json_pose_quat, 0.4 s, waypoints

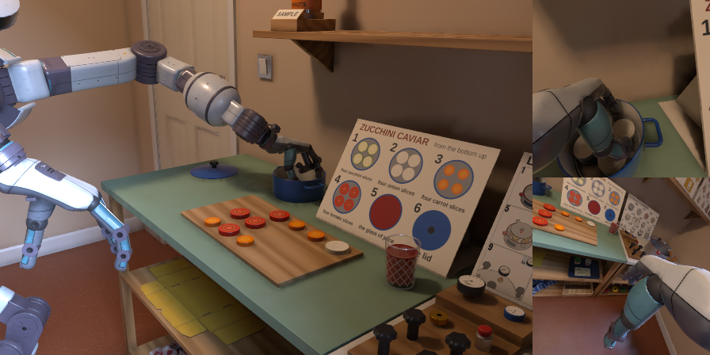R 491 -490 185, 0 0 -100, 100 0 0, 119, tips 21 -14 152, 30 130 154, 6 130 155. L 986 222 57, 37 -26 -89, -76 -64 -13, 40, tips 21 -17 146, 21 -101 149, 8 -55 93. Base. Camera 731 -1199 543, 8 95 -32, 100 -9 0
{"right": {"position": [0.491, -0.490, 0.185], "rotation": [0.000, -0.707, -0.707, 0.000], "gripper": 0.119, "thumb": [0.021, -0.014, 0.152], "index": [0.030, 0.130, 0.154], "middle": [0.006, 0.130, 0.155]}, "left": {"position": [0.986, 0.222, 0.057], "rotation": [0.039, 0.874, -0.424, 0.232], "gripper": 0.040, "thumb": [0.021, -0.017, 0.146], "index": [0.021, -0.101, 0.149], "middle": [0.008, -0.055, 0.093]}, "base": [0.000, 0.000, 0.000]}

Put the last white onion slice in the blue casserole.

{"right": {"position": [0.491, -0.491, 0.186]}, "left": {"position": [0.977, 0.206, 0.107], "rotation": [0.040, 0.865, -0.450, 0.220], "gripper": 0.042, "thumb": [0.022, -0.015, 0.147], "middle": [0.009, -0.055, 0.092]}}
